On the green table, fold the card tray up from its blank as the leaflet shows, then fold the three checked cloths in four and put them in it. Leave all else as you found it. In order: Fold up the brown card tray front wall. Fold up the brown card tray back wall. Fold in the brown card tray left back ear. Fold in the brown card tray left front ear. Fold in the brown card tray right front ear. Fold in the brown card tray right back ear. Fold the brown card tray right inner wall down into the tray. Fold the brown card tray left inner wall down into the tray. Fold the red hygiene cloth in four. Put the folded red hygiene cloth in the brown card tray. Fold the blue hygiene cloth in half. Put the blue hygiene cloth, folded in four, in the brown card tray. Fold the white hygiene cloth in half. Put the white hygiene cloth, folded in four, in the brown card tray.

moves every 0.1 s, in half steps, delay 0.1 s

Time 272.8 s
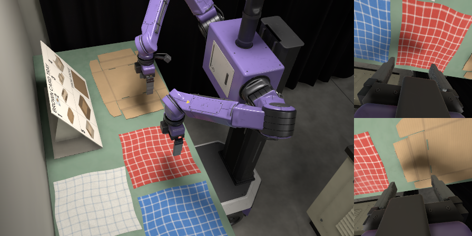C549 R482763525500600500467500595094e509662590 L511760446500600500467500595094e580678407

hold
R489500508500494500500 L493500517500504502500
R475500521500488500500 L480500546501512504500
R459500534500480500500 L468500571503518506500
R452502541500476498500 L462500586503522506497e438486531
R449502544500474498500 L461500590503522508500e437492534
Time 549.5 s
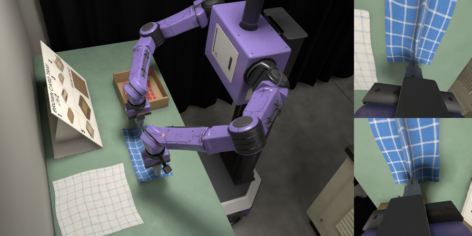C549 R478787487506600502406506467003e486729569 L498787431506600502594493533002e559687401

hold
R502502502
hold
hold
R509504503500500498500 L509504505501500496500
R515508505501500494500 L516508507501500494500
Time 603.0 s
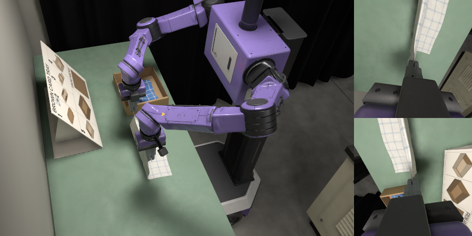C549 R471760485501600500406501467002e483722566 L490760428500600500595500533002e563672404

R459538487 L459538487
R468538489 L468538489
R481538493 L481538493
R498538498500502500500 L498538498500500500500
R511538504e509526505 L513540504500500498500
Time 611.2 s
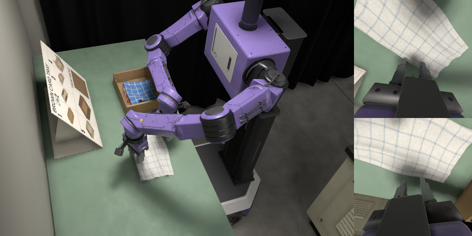C549 R506788475498600497432500573037e493738559 L477788448503600502568500426037e540692413

R502508477500532500500 L492508522500532500500
R500508478500530500500e511502480 L494508521500530500500
R500508480500530500500 L496508521500530500500
R498508480498530500500 L495510519500530502500e493520505
R498510480498530500500 L497510519500528502500
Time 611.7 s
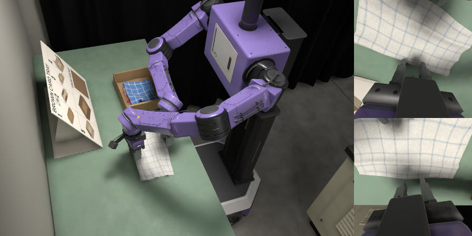C549 R506790470497600498452500588037e495738554 L475790453504600501548499412037e537694416

R497510480498528500500 L499510518500528500500
R497510482500526500500 L501510516500526500500
R498506488500518500500 L500506512500520500500
L499502506500510500497
L500500502500502500508
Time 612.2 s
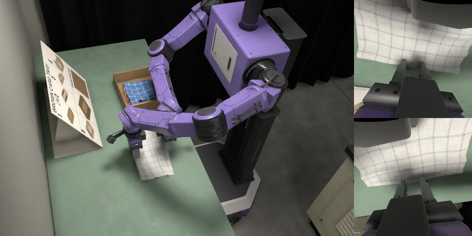C549 R506792466497600499471500596037e497737550 L475792456504600501529499404037e535697417

hold
hold
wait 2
R498506500 L498504502
R494512501 L496510503
R494516501e507510503 L496514503
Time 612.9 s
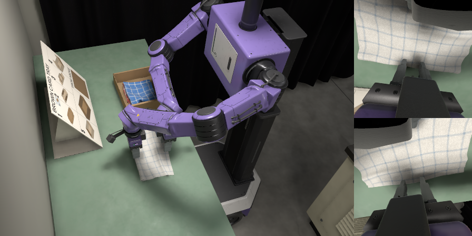C549 R505792466497600498472501596037e497737550 L475792457504600501529499404035e535697418

R496512501 L496512501
R500508500
hold
R502502502500500500497
R500502500500500500509
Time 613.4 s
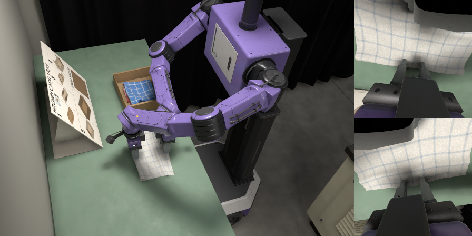C549 R505794466497600498471501596037e498739550 L474794457504600501529499404035e534698419

hold
R500500500
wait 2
R500502500
R500504500 L500504500
R500504500500500500490 L500504500500500500490
R500506500500500500490 L500506500500500500490
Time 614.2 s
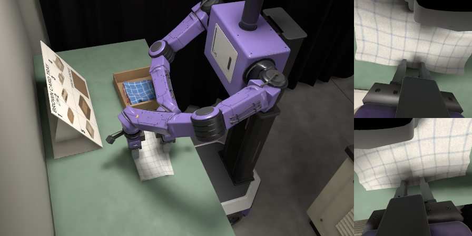C549 R505794466497600498471501596036e497739550 L474794457504600501529500404035e534698419

hold
R500506500500500500503 L500506500500500500504
R500508500500500500494 L500506500500500500495
R498508500500500500490 L500508500500500500490
R498506500
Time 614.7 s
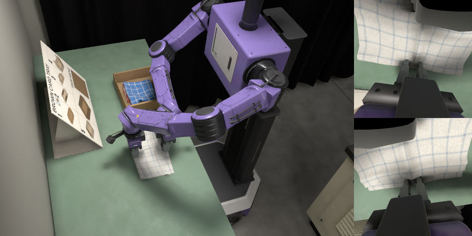C549 R505794466496600498471501596019e498738550 L474794457503600501529500404019e534698419

R498506500500500498503 L500506498500500498503
R498506500500500498496 L500508498500500498496
R498508500
hold
L502508498500500500500
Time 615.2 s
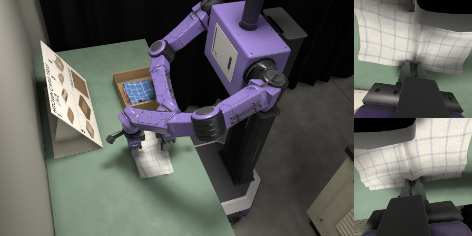C549 R505794466497600498471501596015e497738550 L474794457504600501528500404019e534698419

R500506500
hold
R500508500500502500494 L500508498500500500493
hold
R500506500500500500494
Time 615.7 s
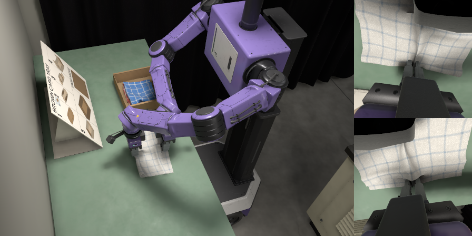C549 R505794466497600498472501596009e497738550 L474794457503600501528500404009e534698419

hold
R500508500502500500495
hold
hold
hold
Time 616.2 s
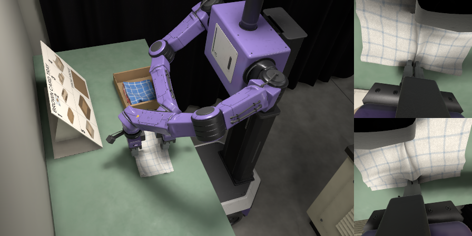C549 R505794466497600499472500596002e497738550 L474794457503600501529500404009e535698418

hold
L501508496
hold
hold
R498506500
hold
R498508500
R498508500500500500500
hold
hold
L500510498
hold
hold
L500508498
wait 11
L500510498
hold
L500508498
hold
hold
hold
hold
hold
hold
hold
hold
hold
L500510498
hold
L500508498
hold
hold
hold
hold
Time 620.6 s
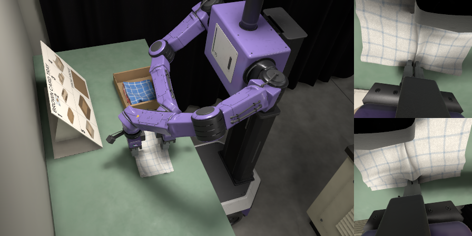C549 R505794466497600498472501596002e497738550 L474794457503600501529500404008e534698419

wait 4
R498498500500502500500 L500502498500502498500
R500488500502504500500 L500494498498504498500
R500478500 L500482498
R502470500 L500472500
R500468500e494488499 L502468500500500500495
R502468500e494488499 L500468500
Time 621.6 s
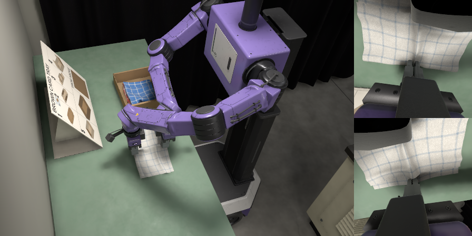C549 R505791466497600499473500596002e496736550 L474791457504600500527499404007e535696418

R500470500e496492499 L500472498
R500474500 L498476500
L500482500
hold
R502498500 L500498500
